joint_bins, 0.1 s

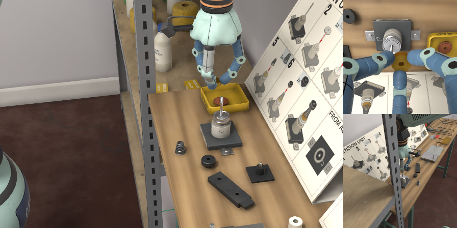R joints 4 8 97 1 64 -64, 447 -28 134, 0 1 -100, 50 86 1, 19, tips 0 -16 146, 16 10 146, -15 9 146. Torso joints 157. Camera 222 -965 703, 12 82 -56, 99 -16 -3

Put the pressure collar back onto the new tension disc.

129 130 127 128 126 127 8 128 128 128 128 128 128 128 128 128 128
